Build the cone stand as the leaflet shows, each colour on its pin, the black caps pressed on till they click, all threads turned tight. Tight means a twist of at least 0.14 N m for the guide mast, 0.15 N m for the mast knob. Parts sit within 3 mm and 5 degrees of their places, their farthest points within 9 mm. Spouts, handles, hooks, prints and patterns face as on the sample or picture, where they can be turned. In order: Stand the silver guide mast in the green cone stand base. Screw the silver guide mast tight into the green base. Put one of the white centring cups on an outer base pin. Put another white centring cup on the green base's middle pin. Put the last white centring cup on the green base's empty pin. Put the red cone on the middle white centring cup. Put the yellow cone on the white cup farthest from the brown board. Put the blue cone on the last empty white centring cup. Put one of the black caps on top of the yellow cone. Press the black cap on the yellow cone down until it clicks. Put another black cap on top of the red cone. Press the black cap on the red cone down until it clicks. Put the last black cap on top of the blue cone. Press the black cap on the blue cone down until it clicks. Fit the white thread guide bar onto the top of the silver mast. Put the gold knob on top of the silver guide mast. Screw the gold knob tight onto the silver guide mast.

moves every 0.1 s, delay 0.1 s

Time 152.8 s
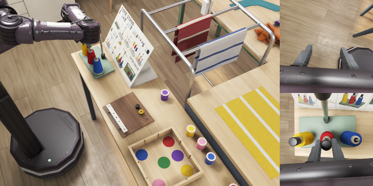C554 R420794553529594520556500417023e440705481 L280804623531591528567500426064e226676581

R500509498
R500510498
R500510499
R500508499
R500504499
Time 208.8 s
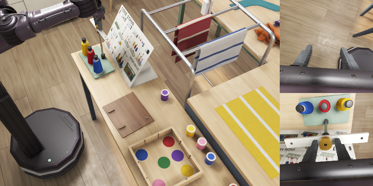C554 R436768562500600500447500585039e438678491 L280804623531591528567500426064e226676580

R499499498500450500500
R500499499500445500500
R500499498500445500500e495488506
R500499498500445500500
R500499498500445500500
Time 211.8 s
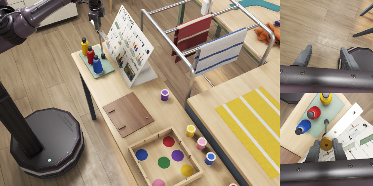C554 R436768562500600500524500597029e432663495 L280804623531591528567500426064e226676581

R500500499500513500500
R500500499500535500500
R500500499500550500500
R500500499500555500500
R500500499501556500500
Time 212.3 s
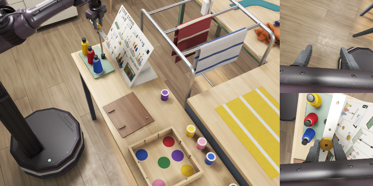C554 R436768562500600499579500561029e435668494 L280804623531591528567500426064e226676581

R500500499501555500500
R500500499500555500500
R500500499500556500500
R500500499500556500500e501506500
R500500499500555500500e500503501
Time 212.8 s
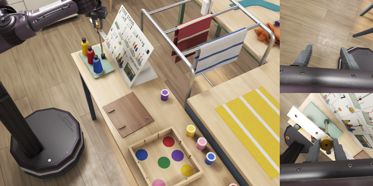C554 R436768562500600500592500461029e437674492 L280804623531591528567500426064e226676581

R500500499500555500500e499501503
R500500499500556500500e499499502
R500500499500555500500e499500502
R500500499500555500500e500502501
R500500499500556500500e499499502
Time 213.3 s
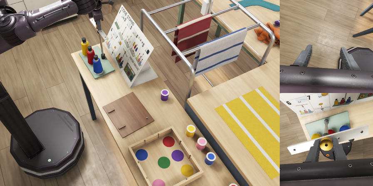C554 R436768562500600500511500401029e437675492 L280804623531591528567500426064e226676580

R500500499500555500500
R500500499500555500500e499500503
R500500499500556500500
R500500499500555500500e499499502
R500500499500555500500e499499502
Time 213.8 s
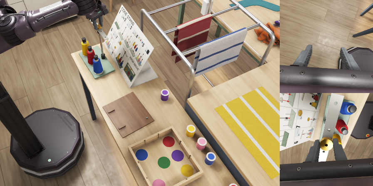C554 R436768562500600500419500441029e437675492 L280804623531591528567500426064e226676581

R500500499500556500500e498498504
R500500499500556500500
R500500499500555500500e499501503
R500500499500555500500e499500503
R500500499500555500500
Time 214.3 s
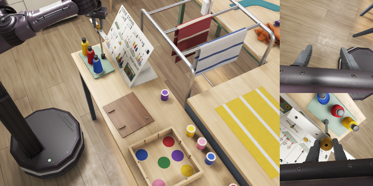C554 R436768562500600500409500542029e437675492 L280804623531591528567500426064e226676581

R500500499500556500500e501508501
R500500499500543500500e499499502
R500500499500520500500
hold
hold
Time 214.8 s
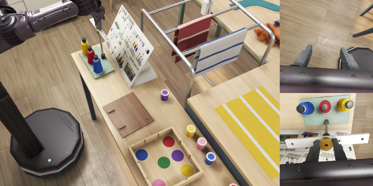C554 R436768562500600500449500586029e438676492 L280804623531591528567500426064e226676581

R500500499500500500510
hold
hold
hold
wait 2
R500499498500496500500
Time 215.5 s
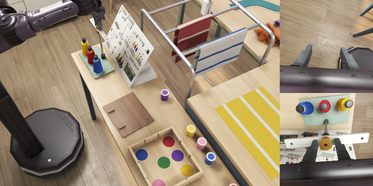C554 R436769562500600500449500586039e438676492 L280804623531591528567500426064e226676581

R500499498501476500500
R500500498501455500500e496489504
R500500498500446500500
R500499499500445500500
R499499498500445500500e494487506
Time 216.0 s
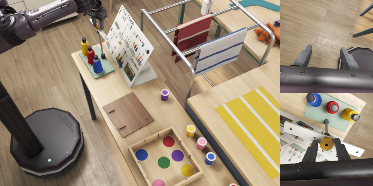C554 R436769562500600500407500536039e436671493 L280804623531591528567500426064e226676580

R499500498500445500500
R500500498500445500500
R500499499500445500500
R500499499501444500500e497495503
R500499498501444500500e500501501
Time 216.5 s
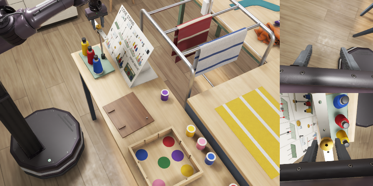C554 R436769562500600499423500436039e434665495 L280804623531591528567500426064e226676580

R500500498500445500500e500502502
R500500498500445500500e499500503
R500499498500445500500e499501503
R500499499501445500500e500501501
R500499499501445500500e500501501
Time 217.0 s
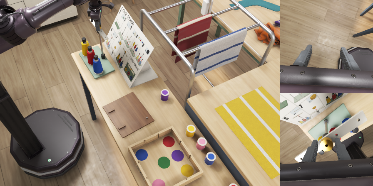C554 R436769562500600499517500402039e434666494 L280804623531591528567500426064e226676580

R500499498500445500500e499500502
R500500498500444500500e498499503
R500500499500444500500e499501502
R499499499500445500500e500502501
R499499498501445500500e500501501
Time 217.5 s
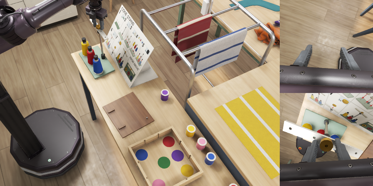C554 R436769562500600499594500467039e434666495 L280804623531591528567500426064e226676580

R500499498501445500500e500501501
R500500498500445500500e500501502
R500500498500444500500e499501503
R500499499500444500500e499501502
R500499499500445500500
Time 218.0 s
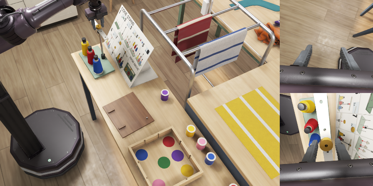C554 R436769562500600500575500566039e434666494 L280804623531591528567500426064e226676580

R500499498500449500479e496494504
R499500497500468500500
R500499498500489500500
hold
hold
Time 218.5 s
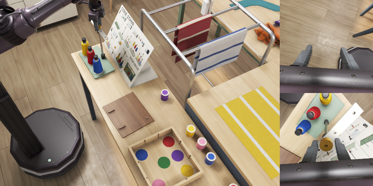C554 R436769562500600500525500597029e433664495 L280804623531591528567500426064e226676580

R500500499
R500500499500504500500
R500500499500523500500
R500500499500543500500
R500500499500552500500
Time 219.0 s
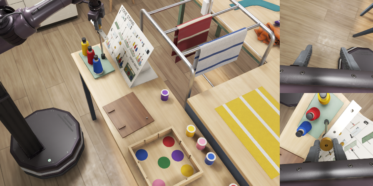C554 R436769562500600499547500588029e434666494 L280804623531591528567500426064e226676580

R500500499501553500500
R500500499501553500500
R500500499500554500500
R500500499500554500500
R500500499500554500500e503511499
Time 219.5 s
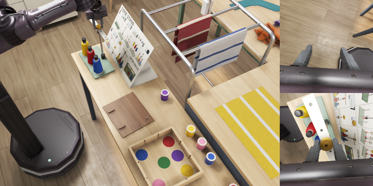C554 R436769562500600499600500506029e437674492 L280804623531591528567500426064e226676580

R500500499500553500500e501504500
R500500499500553500500e500501501
R500500499500554500500e499500502
R500500499500554500500e499500502
R500500499500554500500e499500502
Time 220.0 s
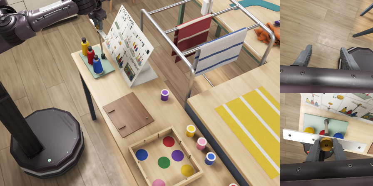C554 R436769562500600500557500418029e437675492 L280804623531591528567500426064e226676580

R500500499500554500500e500502501
R500500499500553500500e499499502
R500500499500553500500e499500503
R499500499500554500500e499501503
R500500499500554500500e499501503
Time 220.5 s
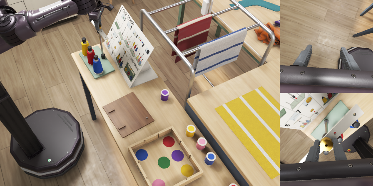C554 R436769562500600500459500409029e437675492 L280804623531591528567500426064e226676581

R500500499500554500500e499500503
R500500499500554500500e499501503
R500500499500554500500e499501503
R500500499500550500500e499501503
R500500499500531500500
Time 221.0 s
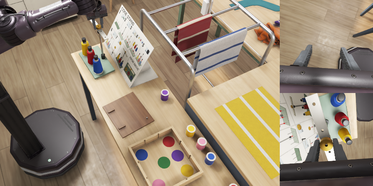C554 R436769562500600500401500486029e437675492 L280804623531591528567500426064e226676580

R500500498500511500500
hold
hold
hold
hold
R500500498500509500500
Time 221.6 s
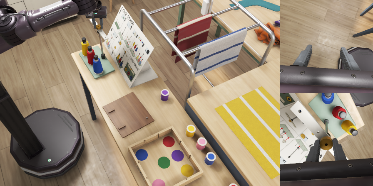C554 R436769562500600500400500505027e437675492 L280804623531591528567500426064e226676580

R500500498500516500500
R500500498500511500500
hold
hold
R500500498500502500512
